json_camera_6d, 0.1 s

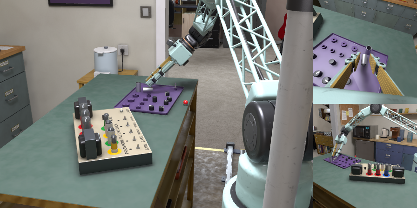R -27 -118 1747, -70 67 24, -3 -37 93, 40. Base. Camera 595, -1 -93 -37
{"arm": {"position": [-0.027, -0.118, 1.747], "rotation": [-0.709, -0.646, -0.283, -0.034, -0.369, 0.929], "gripper": 0.040}, "base": [0.000, 0.000, 0.000]}

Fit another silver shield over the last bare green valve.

{"arm": {"position": [-0.027, -0.114, 1.749], "rotation": [-0.710, -0.645, -0.283, -0.034, -0.369, 0.929], "gripper": 0.040}, "base": [0.000, 0.000, 0.000]}
